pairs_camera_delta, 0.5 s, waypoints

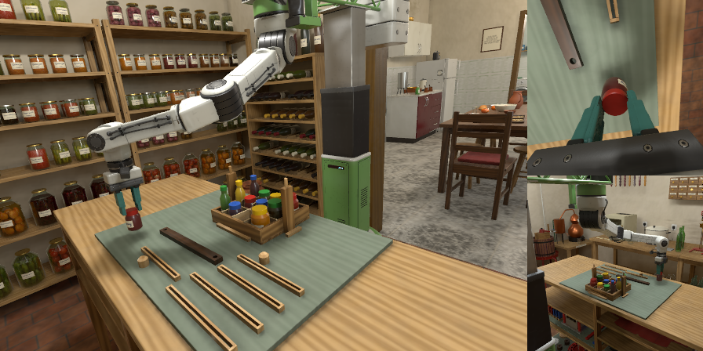R -407 101 902, 9 95 29, -73 26 -63, 36. Base. Camera 430, -9 -95 -29

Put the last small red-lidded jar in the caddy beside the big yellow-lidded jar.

position x=+92 y=-61 z=-24 rotation rx=+0.1 ry=+0.0 rz=+0.0 grip=-35 | base forward=+0 left=+0 turn_left=+0.0
